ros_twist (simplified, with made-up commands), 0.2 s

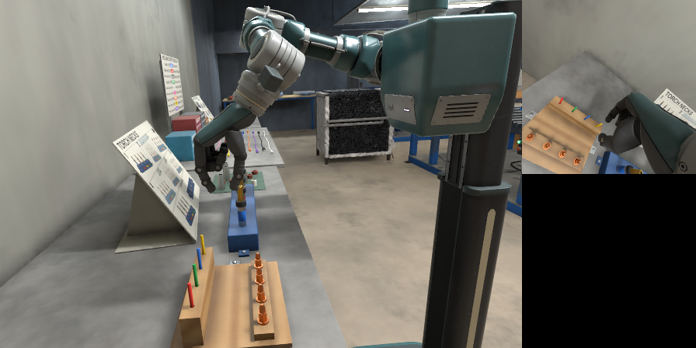R 493 183 1010, 0 0 -100, 100 0 0, 13, tips 15 26 125, 16 65 126, 6 44 74, -10 40 67, -22 39 60. Base. Camera 444 707 1180, -4 -96 -29, -100 5 -5

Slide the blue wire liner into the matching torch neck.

twist: {linear: {x: 0.131, y: 0.045, z: -0.186}, angular: {x: 0.00, y: 0.00, z: 0.00}}
gripper: {position: 0.009}
thumb: {thumb_x: 0.001, thumb_y: -0.015, thumb_z: -0.005}
index: {index_x: 0.000, index_y: -0.015, index_z: -0.005}
middle: {middle_x: 0.000, middle_y: 0.000, middle_z: -0.014}
ring: {ring_x: 0.000, ring_y: 0.000, ring_z: -0.015}
little: {little_x: 0.004, little_y: 0.000, little_z: -0.014}
cmd_vel: {linear: {x: 0.000, y: 0.000}, angular: {z: 0.00}}
